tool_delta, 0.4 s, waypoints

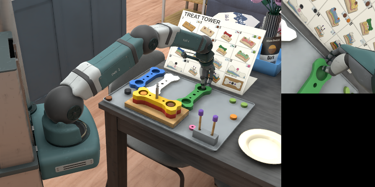R 307 810 1338, -6 97 -24, 58 23 78, 9, tips 15 35 123, 23 59 125, 6 59 124. Base. Camera 834, 1 54 84, 100 -2 0

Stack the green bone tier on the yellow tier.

R497492469500500500491t501513496i499495498m500495498
